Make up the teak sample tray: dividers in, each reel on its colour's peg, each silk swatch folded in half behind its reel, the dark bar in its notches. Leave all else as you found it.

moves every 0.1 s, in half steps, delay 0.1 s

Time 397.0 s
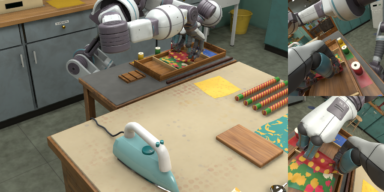C531 R561691672487599490578516560000t521551652i529568654m506565653e471628579 L545690695481598494577518561000t522449652i530432654m506437652e603687810

R510506507 L510506509
R508504507 L508504507
R507504504 L507504504
R505502504
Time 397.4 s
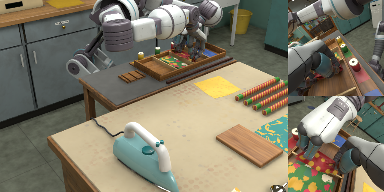C531 R563692674487599490578516560000t521551652i529568654m506565653e474627579 L547691696481598494577518561000t522449652i530432654m506437652e603687813

L501500503
R500500500
hold
hold
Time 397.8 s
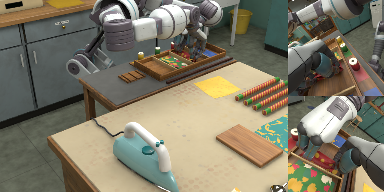C531 R564692674488599490578516560000t521551652i529568654m506565653e474627579 L547691697481598495577518561000t522449652i530432654m506437652e603687813

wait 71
L502500501
R502500501
R503502503500502500500 L505502504
R505502504 L506502506500502500500
